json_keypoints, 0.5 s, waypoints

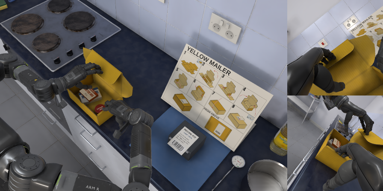R 422 -166 74, 5 32 -95, 10 94 33, 96, tips 15 -8 124, 22 106 124, 4 103 125, -12 102 122, -28 102 104. L 475 -10 169, 70 -19 -69, -66 18 -73, 75, tips 15 -5 124, 21 -94 125, 5 -97 122, -12 -92 121, -28 -89 109. Base. Camera -13 -681 1108, 47 38 -80, 63 -78 1
{"right": {"points": [416.5, -204.6, 187.3, 416.1, -220.4, 55.0, 427.7, -111.4, 92.8], "thumb": [15.3, -8.2, 124.2], "index": [21.9, 106.5, 123.9], "middle": [4.1, 103.0, 125.1], "ring": [-12.4, 102.2, 122.0], "little": [-27.8, 101.7, 103.8]}, "left": {"points": [391.3, 12.4, 251.3, 443.8, -1.5, 134.2, 506.9, -19.1, 203.1], "thumb": [14.9, -5.4, 124.3], "index": [20.7, -93.7, 125.3], "middle": [4.5, -97.3, 121.8], "ring": [-12.3, -91.7, 120.7], "little": [-27.7, -89.4, 109.1]}, "base": [0.0, 0.0, 0.000]}

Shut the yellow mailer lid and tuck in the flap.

{"right": {"points": [415.1, -205.4, 199.1, 416.5, -221.0, 66.8, 426.5, -111.9, 104.9], "thumb": [15.3, -11.2, 123.2], "index": [21.1, 105.3, 124.5], "middle": [3.9, 100.9, 126.0], "ring": [-12.4, 106.2, 122.0], "little": [-27.8, 103.7, 102.8]}, "left": {"points": [420.1, 24.2, 327.9, 409.9, 31.3, 195.3, 501.8, -25.9, 235.4], "thumb": [14.9, 10.7, 123.4], "index": [20.8, -106.0, 124.3], "middle": [4.4, -104.5, 125.8], "ring": [-12.6, -108.2, 121.3], "little": [-27.7, -103.4, 103.1]}}
